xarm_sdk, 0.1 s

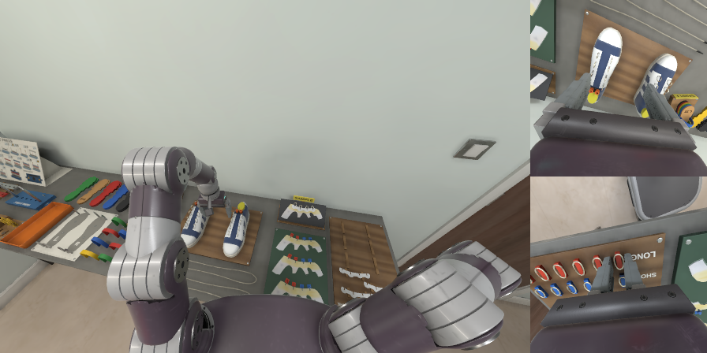R 134 -353 21, 0 1 -100, 18 98 1, 23. L 455 213 251, 0 0 -100, 0 100 0, 94. Base. Camera 24 0 885, 72 2 -69, 2 -100 0
right.set_servo_cartesian([134.1, -353.4, 20.5, 179.7, -0.2, 169.7])
right.set_gripper_position(205)
left.set_servo_cartesian([454.8, 213.4, 250.8, 180.0, -0.1, 180.0])
left.set_gripper_position(850)
base.move(0.0, 0.0, 0.0)

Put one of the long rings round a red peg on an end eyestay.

right.set_servo_cartesian([133.6, -353.7, 17.2, 179.8, -0.1, 169.7])
left.set_servo_cartesian([454.6, 213.5, 250.8, 180.0, 0.0, 180.0])
base.move(0.1, 0.1, 0.0)
